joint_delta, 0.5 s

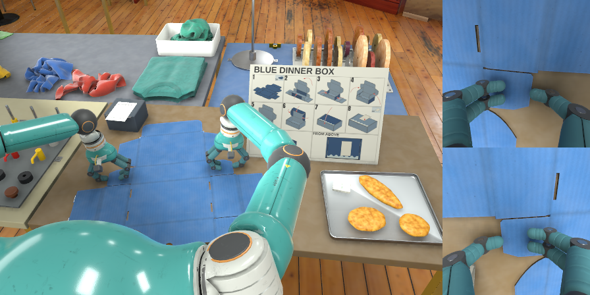R joints 85 38 -62 55 83 -84 -68, 616 -161 4, -2 12 -99, -19 97 12, 35, tips 0 -28 131, 12 24 131, -12 24 131. L joints 86 56 -75 85 89 -72 -33, 552 193 4, 3 -12 -99, -18 97 -13, 35, tips 0 29 131, 12 -24 130, -12 -24 130. Torso joints 449. Base. Camera -206 -256 805, 75 10 -65, 9 -99 -5

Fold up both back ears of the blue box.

R498502502501501502497496t500504499i500500500m500500500 L496504503502503505492494t500494499i500500500m500500500 B500500500
